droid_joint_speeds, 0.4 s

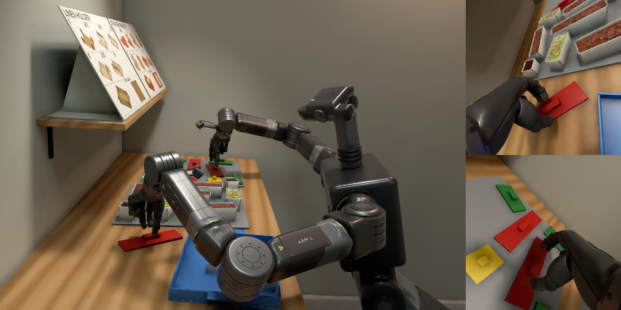R joints 127 67 -98 93 61 -103 88, 550 -497 904, 1 0 -100, 34 -94 0, 68, tips 15 5 124, 24 88 126, 6 88 125, -10 41 66, -21 39 60. L joints 97 42 -58 88 87 -80 -7, 610 168 895, 0 0 -100, -64 77 0, 35, tips 15 -22 125, 24 -72 125, 6 -72 125, -10 -40 66, -21 -39 60. Torso joints 124. Base. Camera 306 1130 1365, 10 -96 -25, -99 -12 7

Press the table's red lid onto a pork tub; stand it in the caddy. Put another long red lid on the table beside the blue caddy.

[-0.10, 0.02, -0.02, 0.06, -0.03, 0.05, 0.08, 0.43, -0.001, 0.019, 0.000, 0.000, -0.020, 0.000, 0.000, -0.020, 0.000, 0.000, 0.000, 0.000, 0.000, 0.000, 0.000, -0.09, -0.01, -0.03, 0.04, -0.10, 0.09, 0.10, 0.79, 0.000, -0.022, 0.000, 0.000, 0.022, 0.000, 0.000, 0.021, 0.000, 0.000, 0.000, 0.000, 0.000, 0.000, 0.000, 0.000, 0.000, 0.000, 0.000]
